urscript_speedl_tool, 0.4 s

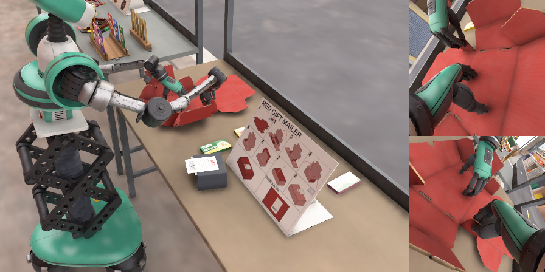R 11 1048 1600, 14 99 7, -54 2 84, 0, tips 15 39 124, 22 52 125, 2 50 125, -14 49 122, -28 49 109. L -142 1094 1671, 2 100 0, -96 2 30, 84, tips 15 3 124, 21 -96 125, 4 -96 125, -12 -96 122, -28 -97 106. Base. Camera 1111, 0 61 79, 100 0 0

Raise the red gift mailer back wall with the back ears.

speedl(in_tool([0.040, 0.022, -0.008, 0.05, -0.69, 0.11]), a=5) # right
rq_move(255) # right
set_thumb([0.000, 0.000, 0.000]) # right
set_index([0.000, 0.000, 0.000]) # right
set_middle([0.000, 0.000, 0.000]) # right
set_ring([0.002, -0.004, -0.002]) # right
set_little([0.000, 0.000, 0.000]) # right
speedl(in_tool([0.000, 0.000, 0.000, 0.00, 0.00, 0.00]), a=5) # left
rq_move(71) # left
set_thumb([0.000, 0.000, 0.000]) # left
set_index([0.000, 0.000, 0.000]) # left
set_middle([0.000, 0.000, 0.000]) # left
set_ring([0.000, 0.000, 0.000]) # left
set_little([0.000, 0.000, 0.000]) # left
set_base([0.000, 0.000, 0.000])
